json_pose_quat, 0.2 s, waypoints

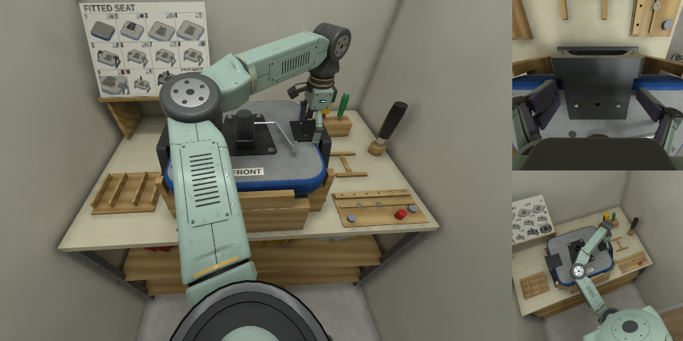R 770 -214 932, 0 0 -100, -100 1 0, 120. Base. Head -4 47. Camera 236 -6 1328, 68 -5 -73, -7 -100 0
{"arm": {"position": [0.770, -0.214, 0.932], "rotation": [0.000, 0.703, -0.711, 0.002], "gripper": 0.120}, "base": [0.000, 0.000, 0.000], "head": [-0.069, 0.820]}

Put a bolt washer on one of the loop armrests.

{"arm": {"position": [0.770, -0.214, 0.938], "rotation": [0.003, 0.704, -0.710, 0.000]}, "head": [-0.078, 0.818]}
